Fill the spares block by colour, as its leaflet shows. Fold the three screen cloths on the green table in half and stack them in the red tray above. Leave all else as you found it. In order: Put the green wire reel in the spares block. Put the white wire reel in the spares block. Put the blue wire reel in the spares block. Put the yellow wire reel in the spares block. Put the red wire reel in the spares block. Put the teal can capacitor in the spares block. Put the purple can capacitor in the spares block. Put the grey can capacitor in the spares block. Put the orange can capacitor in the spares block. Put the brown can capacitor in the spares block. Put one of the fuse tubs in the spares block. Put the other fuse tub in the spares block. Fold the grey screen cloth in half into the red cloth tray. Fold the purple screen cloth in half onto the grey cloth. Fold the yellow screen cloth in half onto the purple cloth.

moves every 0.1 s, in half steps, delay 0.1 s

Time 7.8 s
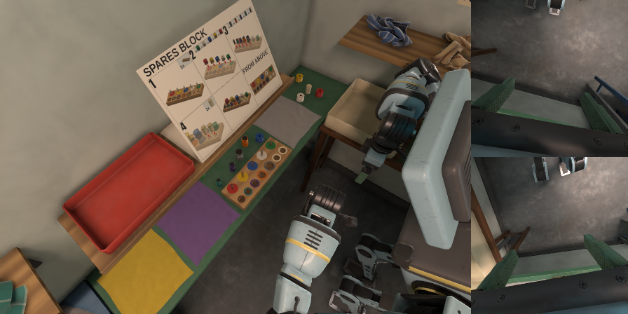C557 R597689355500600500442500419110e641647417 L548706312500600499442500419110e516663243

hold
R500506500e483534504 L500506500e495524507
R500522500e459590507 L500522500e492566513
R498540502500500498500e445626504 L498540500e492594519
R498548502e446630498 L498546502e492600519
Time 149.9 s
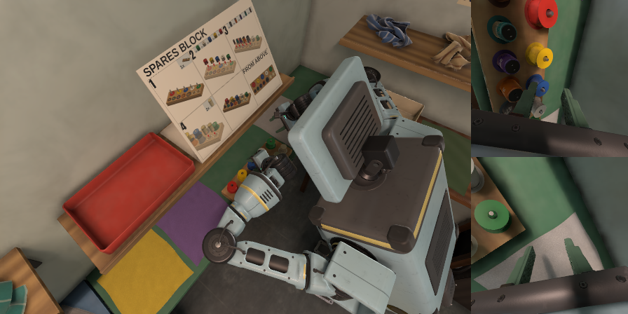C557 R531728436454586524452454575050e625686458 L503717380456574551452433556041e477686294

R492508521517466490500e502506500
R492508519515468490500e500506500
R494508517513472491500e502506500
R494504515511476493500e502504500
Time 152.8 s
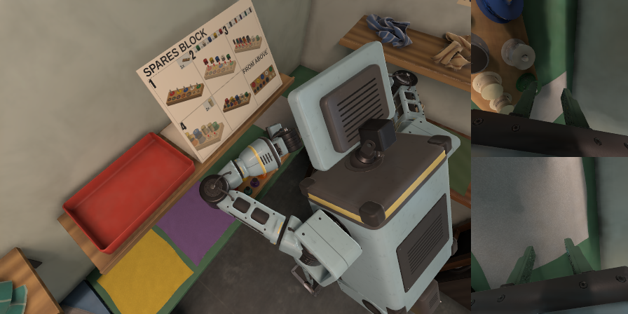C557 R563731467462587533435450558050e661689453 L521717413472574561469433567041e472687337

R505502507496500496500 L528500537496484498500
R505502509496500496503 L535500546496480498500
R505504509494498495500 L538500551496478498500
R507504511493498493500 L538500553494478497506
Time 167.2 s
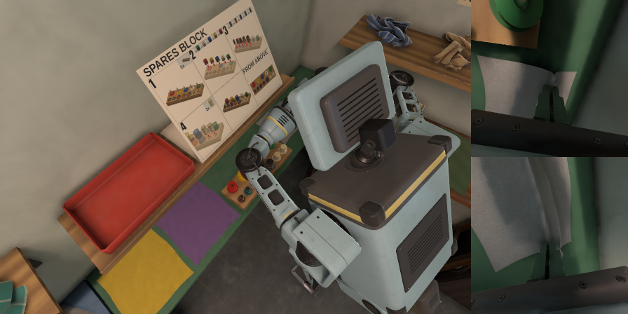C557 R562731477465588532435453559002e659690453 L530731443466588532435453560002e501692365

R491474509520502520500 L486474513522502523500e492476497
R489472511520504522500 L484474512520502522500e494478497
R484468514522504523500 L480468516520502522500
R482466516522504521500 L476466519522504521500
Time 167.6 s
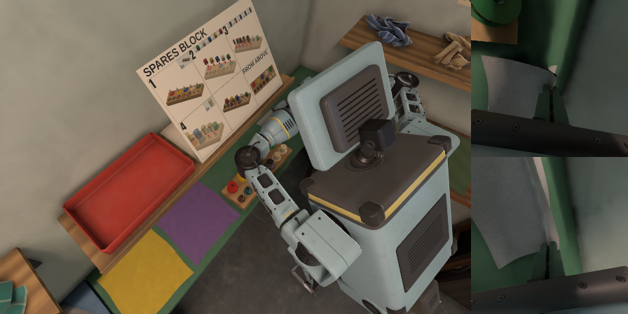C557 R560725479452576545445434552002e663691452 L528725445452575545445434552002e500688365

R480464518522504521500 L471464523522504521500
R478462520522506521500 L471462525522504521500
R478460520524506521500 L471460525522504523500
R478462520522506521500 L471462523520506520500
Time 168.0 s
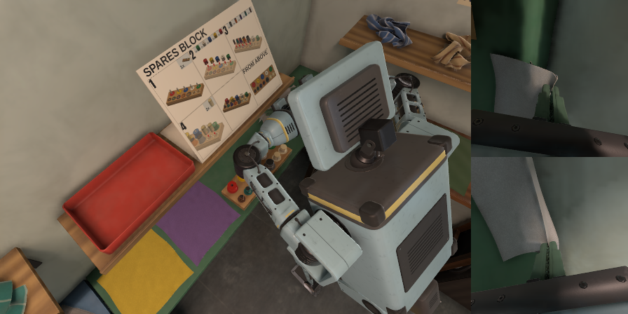C557 R555717483443559557458419542002e664692452 L522717450443559558458419541002e498685363

R482470516518504516500e496504502 L478470518516504516500
R489480511513504512500e496500502 L484478514513504512500
R495488506507502507500 L491490507507502507500
hold
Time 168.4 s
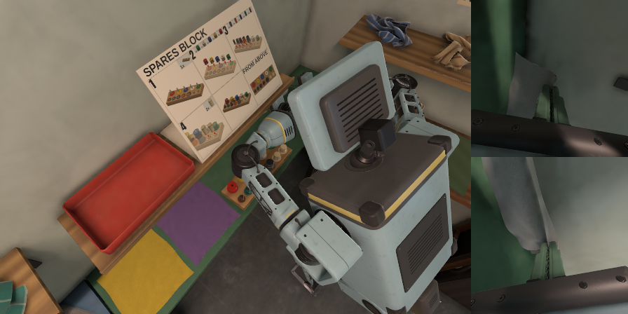C557 R551710486439544566470410532002e663693452 L517711454439544566470410532002e497682362

L500500500
hold
hold
hold
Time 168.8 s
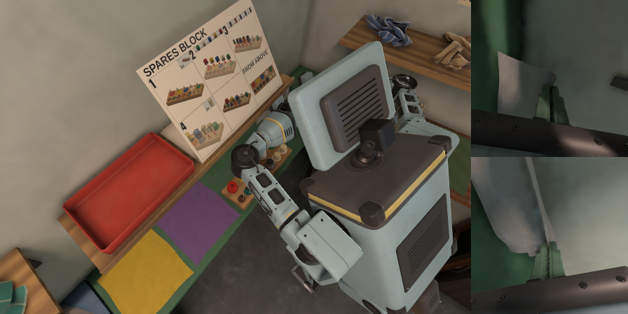C557 R551710486438542566471409531002e663693452 L517710455439542567471409531002e496682362

hold
hold
hold
hold
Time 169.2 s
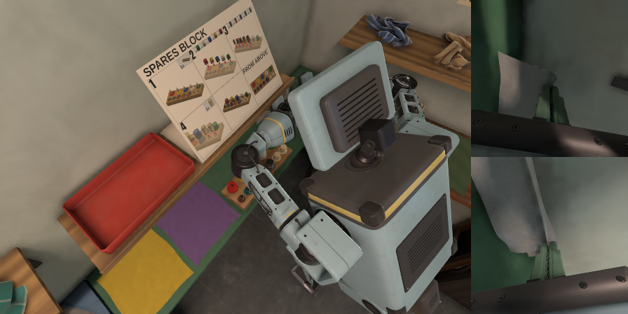C557 R551710486438542566471409531002e663693452 L517710455439542567471409531002e496682362

hold
hold
hold
hold
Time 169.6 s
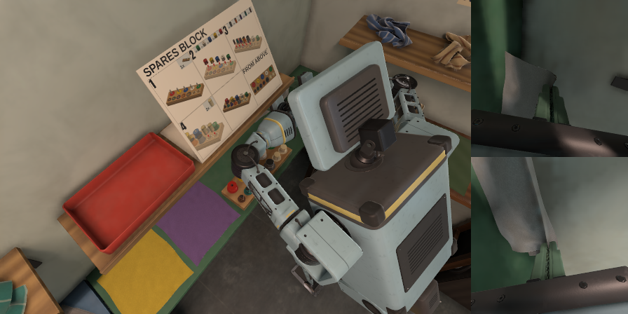C557 R551710486438542566471409531002e663693452 L517710455439542567471409531002e496682362

hold
hold
hold
hold
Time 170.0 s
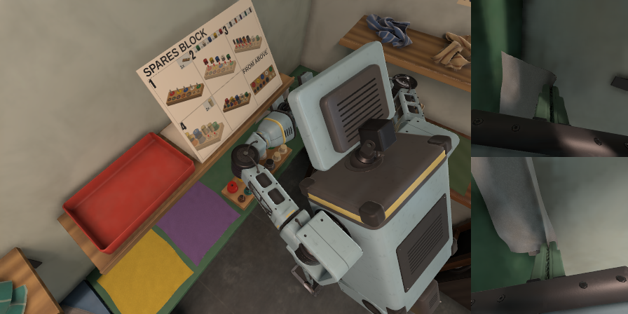C557 R551710486438542566471409531002e663693452 L517710455439542567471409531002e496682362

hold
hold
hold
hold
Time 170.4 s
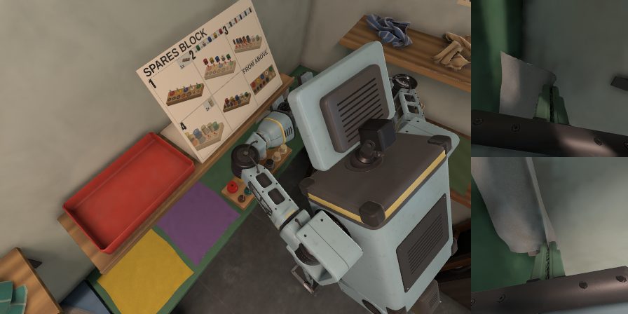C557 R551710486438542566471409531002e663693452 L517710455439542567471409531002e496682362

hold
hold
hold
hold
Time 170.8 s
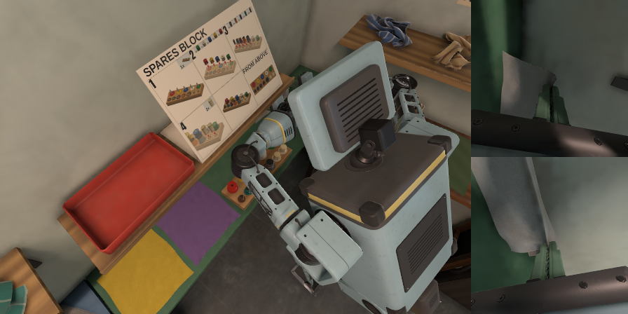C557 R551710486438542566471409531002e663693452 L517710455439542567471409531002e496682362

hold
hold
B500501501
B499504501
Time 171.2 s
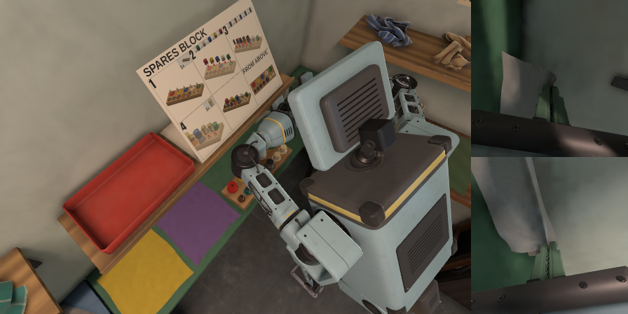C557 R551710486438542566471409531002e663693452 L517710455439542567471409531002e496682362

B499507502
B498510502
B498513503
B497516504
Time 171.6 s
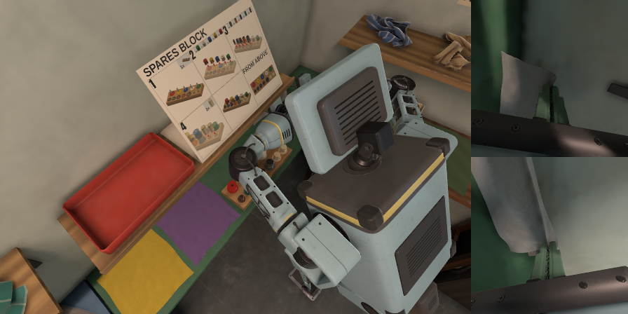C557 R548710484438542566471409531002e660693450 L514710452439543567471409531002e494682360

B497518505
B496521505
B496524505
R500500500 B495526506
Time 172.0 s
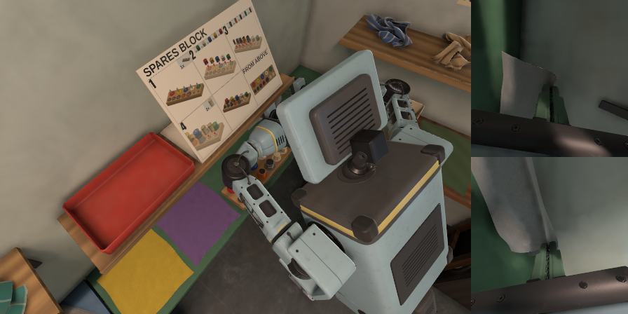C557 R540710476437542565471409530002e653693445 L506710444438542566471409531002e489682352

B495528507
B495530508
B494532508
B494534508
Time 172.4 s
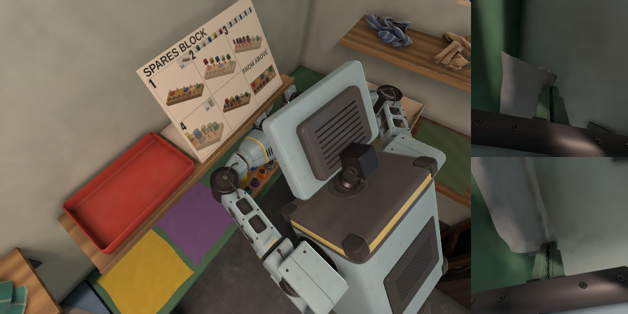C557 R528710465436542564470409530002e642693437 L495710432436542564470409530002e480682340

B494536509
B493537509
B493538509
B493538510
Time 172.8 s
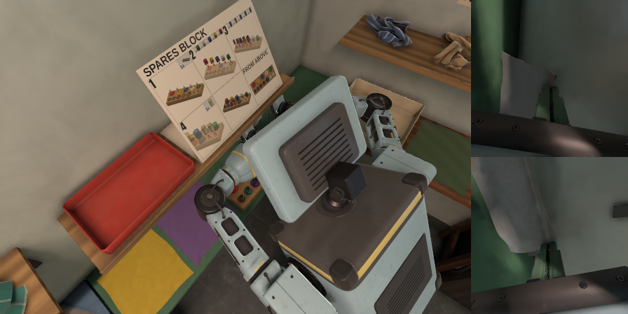C557 R514710451434542562469409529002e629693426 L481710417435543563469409529002e469682325

B493539510
B493539510
B493540509
B493539510
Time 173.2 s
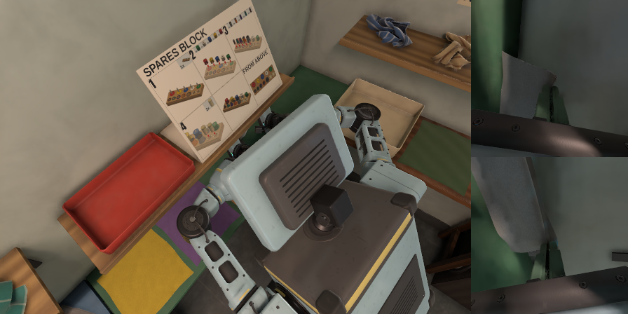C557 R498710435432542560468409528002e614693413 L467710400433542561468409528002e457682308

B493539510
B493539510
B493538509
B493536509
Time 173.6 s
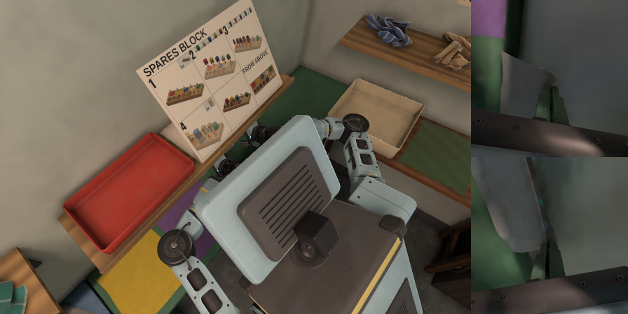C557 R483710419430542558467409527002e600693401 L453710383431542559467409527002e446682291

B493535508
B494534508
B495532508
B495530508
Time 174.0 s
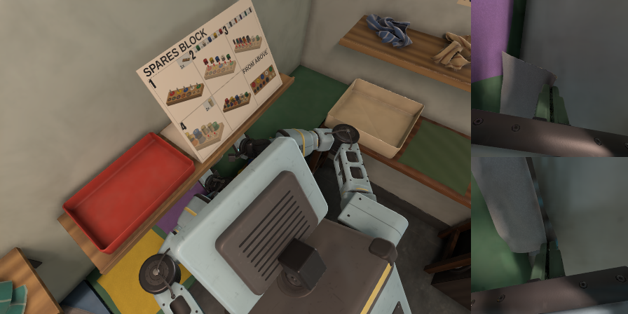C557 R471710404429542556467409526002e588693388 L442710367430542557467409526002e437682275

L500500500 B495528507
B495526506
B496524506
B496521505
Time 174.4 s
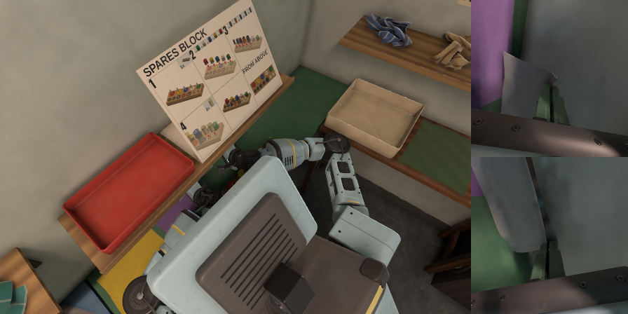C557 R461710392428542555466409526002e578693379 L433710355428542555466409526002e429682262

B497518504
B497515504
B498512503
B498510502
